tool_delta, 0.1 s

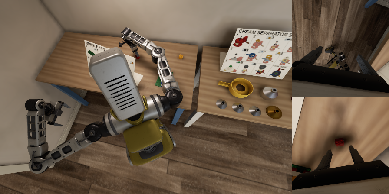R -162 843 771, 16 98 7, -38 0 93, 55. L -599 755 215, 0 100 0, 20 0 98, 110. Base. Camera 907, -9 92 39, 100 10 0

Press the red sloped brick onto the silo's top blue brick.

R503500510500500500500 L500500500 B500500500
